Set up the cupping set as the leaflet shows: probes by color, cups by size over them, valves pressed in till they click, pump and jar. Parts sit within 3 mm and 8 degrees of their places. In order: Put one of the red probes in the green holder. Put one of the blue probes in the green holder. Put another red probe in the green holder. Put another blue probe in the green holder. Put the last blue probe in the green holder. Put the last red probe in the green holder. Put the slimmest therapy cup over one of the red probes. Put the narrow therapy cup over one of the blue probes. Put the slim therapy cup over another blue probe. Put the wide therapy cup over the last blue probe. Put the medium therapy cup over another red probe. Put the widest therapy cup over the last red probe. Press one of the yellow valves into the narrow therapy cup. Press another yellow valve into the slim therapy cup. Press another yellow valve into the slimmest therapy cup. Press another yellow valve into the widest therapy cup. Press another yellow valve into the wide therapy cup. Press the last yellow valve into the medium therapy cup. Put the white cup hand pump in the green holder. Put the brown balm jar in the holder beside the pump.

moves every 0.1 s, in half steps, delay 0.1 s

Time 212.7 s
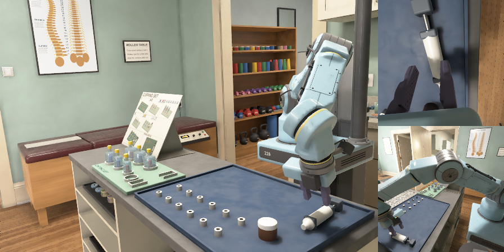C511 R571583408527594522563500422035e597500460

R510536504
R511538506
R509534507
R507526506
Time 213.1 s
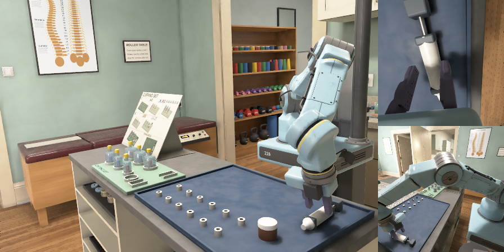C511 R573591409527594522563500422035e598503459

R504516505
R501508504500498500487
hold
hold
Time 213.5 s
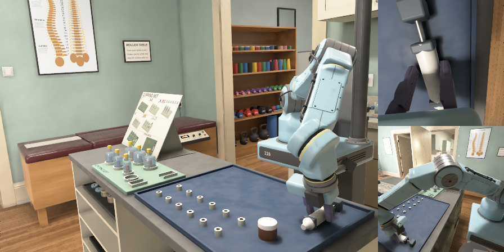C511 R574594410527594522563500423029e598504458

hold
hold
R500500500498500501493
R498496501498500501504
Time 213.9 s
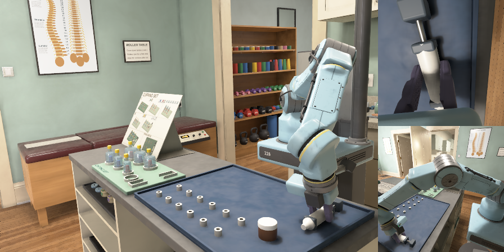C511 R574594410527594522563500423026e598504458

R491482506
R482464514500502500500
R457460532
R430464550502502499500e472464522
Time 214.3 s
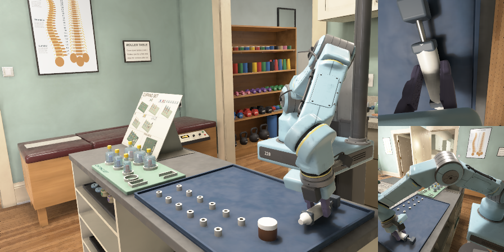C511 R572590411527594521563500422026e597500460

R411478564502502499500
R407492568500502500500
R401498570500502500500
R402498572500502500500
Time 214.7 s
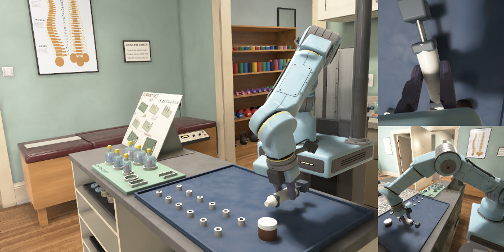C511 R554585424527594521562500421026e589494464

R404500571501502502500
R403500569501502502500e444500521
R403500569500504500500e442504521
R402500572
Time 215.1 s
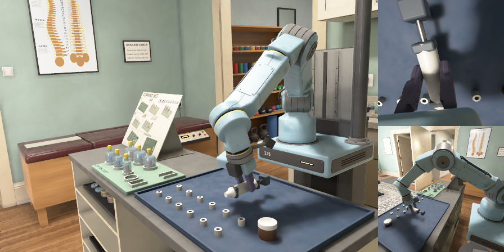C511 R530585442527594520560500420026e572492471

R402500572500502500500
R403500569
R403500569501502502500
R404500571501504502500
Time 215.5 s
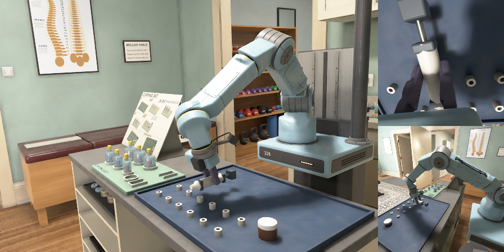C511 R512585455528594520559500419026e561494476

R402500572e432528534
R401500570500502500500
R403500569500502500500
R403500569500504500500
